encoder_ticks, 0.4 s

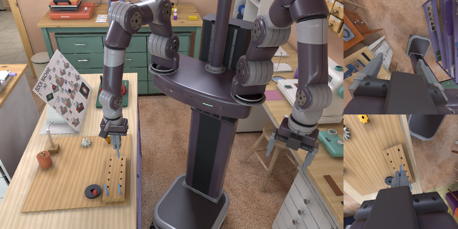R joints 2 19 55 91 1 15 148, 384 -198 979, 1 1 -100, -49 87 0, 4. L joints 43 13 4 130 0 32 -44, 273 389 1153, 0 0 -100, 0 -100 0, 94. Torso joints 869. Base. Camera 924 372 1738, -68 -40 -62, -53 85 3
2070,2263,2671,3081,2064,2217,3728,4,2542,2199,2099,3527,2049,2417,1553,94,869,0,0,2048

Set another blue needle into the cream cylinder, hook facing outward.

2307,2109,2712,3280,2070,2137,3609,0,2541,2199,2099,3527,2048,2416,1554,94,869,0,0,2048
